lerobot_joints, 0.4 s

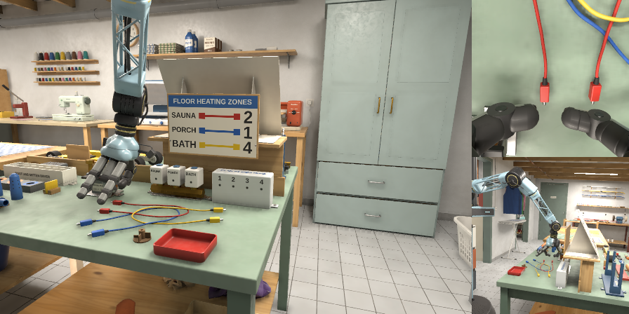R joints -4 72 32 82 -33 37 -159, 714 358 54, -11 17 -98, -92 -39 4, 23, tips 0 -24 158, 30 123 158, 0 22 160, -30 123 158. Torso joints 697. Camera 189 -426 334, 82 54 -20, 55 -84 1
{"j1.pos": -4.1, "j2.pos": 71.9, "j3.pos": 31.9, "j4.pos": 82.2, "j5.pos": -32.7, "j6.pos": 37.2, "j7.pos": -159.2, "grip.pos": 15, "thumb_x.pos": 0.0, "thumb_y.pos": -24.1, "thumb_z.pos": 158.2, "index_x.pos": 30.3, "index_y.pos": 123.2, "index_z.pos": 158.4, "middle_x.pos": 0.0, "middle_y.pos": 21.8, "middle_z.pos": 159.9, "ring_x.pos": -30.3, "ring_y.pos": 123.2, "ring_z.pos": 158.4, "t1.pos": 696.6}

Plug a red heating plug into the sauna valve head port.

{"j1.pos": -5.2, "j2.pos": 76.7, "j3.pos": 31.0, "j4.pos": 78.4, "j5.pos": -33.8, "j6.pos": 36.1, "j7.pos": -159.8, "grip.pos": 15, "thumb_x.pos": 0.0, "thumb_y.pos": -24.0, "thumb_z.pos": 158.2, "index_x.pos": 30.3, "index_y.pos": 124.9, "index_z.pos": 156.5, "middle_x.pos": 0.0, "middle_y.pos": 22.1, "middle_z.pos": 160.0, "ring_x.pos": -30.3, "ring_y.pos": 124.9, "ring_z.pos": 156.5, "t1.pos": 696.7}
